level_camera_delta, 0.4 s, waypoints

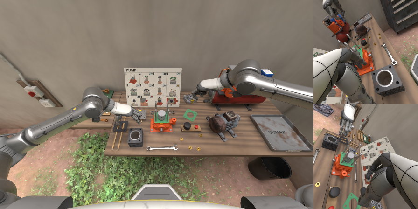R 235 444 417, 0 100 4, -88 -2 47, 14, tips 16 30 122, 18 72 124, 7 47 80, -11 43 71. L -159 548 341, 0 100 -3, -98 0 -22, 99, tips 9 7 134, 25 -109 136, 6 -109 136, -11 -109 131. Base. Head 0 49. Camera 713, 0 75 66, 100 0 0

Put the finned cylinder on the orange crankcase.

R562491499495520501499t500500500i500500500m500500500r500500500 L530551467499521499499t500500500i501500500m500500500r500500500 B500500500
